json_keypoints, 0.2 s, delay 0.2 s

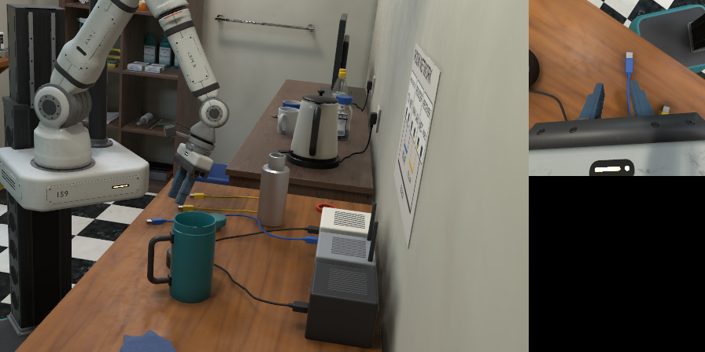R 381 166 78, -5 -38 -92, -99 11 1, 36. Base. Camera 1637 -554 627, -75 58 -31, 59 80 9
{"arm": {"points": [386.3, 211.3, 189.0, 408.4, 162.8, 77.9, 352.8, 169.1, 78.2]}, "base": [0.0, 0.0, 0.000]}

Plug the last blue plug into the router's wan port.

{"arm": {"points": [364.8, 198.7, 160.9, 380.8, 141.9, 52.7, 326.1, 153.9, 52.8]}, "base": [-0.1, 0.0, 0.000]}
